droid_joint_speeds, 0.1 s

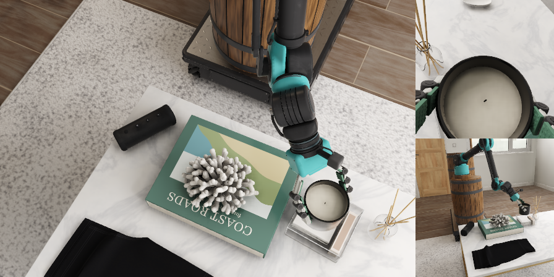R joints -30 71 162 22 53 147, 859 422 159, 39 56 -73, 82 -57 0, 95. Camera 1230 373 1166, -36 -24 -90, -45 89 -5

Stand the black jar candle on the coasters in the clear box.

[-0.03, 0.21, 0.07, -0.03, 0.02, -0.01, 0.29]
